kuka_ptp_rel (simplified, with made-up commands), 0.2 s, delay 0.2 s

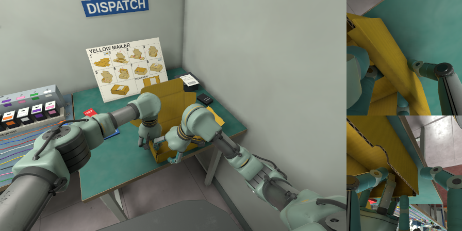R joints 30 25 -29 119 90 -124 -40, 475 -118 872, 28 35 -89, -67 74 8, 60, tips 0 -38 146, 32 19 147, -33 19 147. L joints 74 -7 -91 52 106 -100 10, 548 -69 822, -1 5 -100, -16 99 5, 4, tips 0 13 144, 5 -7 141, -5 -7 141. Torso joints 392. Base. Head -18 44. Camera 104 -26 1431, 68 -22 -69, -31 -95 0

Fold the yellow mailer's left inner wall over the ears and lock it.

R: PTP_REL {A1 -0.91, A2 -0.33, A3 0.41, A4 -0.88, A5 -1.44, A6 1.17, A7 -1.94}
R: GRIP(60.2)
L: PTP_REL {A1 -0.04, A2 -0.08, A3 0.06, A4 -0.33, A5 0.00, A6 0.03, A7 -0.28}
L: GRIP(9.6)
